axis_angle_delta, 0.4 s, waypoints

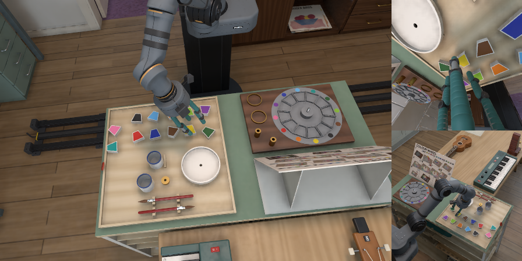R 557 -122 57, 1 32 -95, 0 -95 -32, 56. Base. Camera 1062 -107 880, -50 -1 -87, 10 99 -7

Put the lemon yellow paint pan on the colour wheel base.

position: 0.3 -0.5 -2.3; rotation: 0.17 0.42 -0.89 0.5
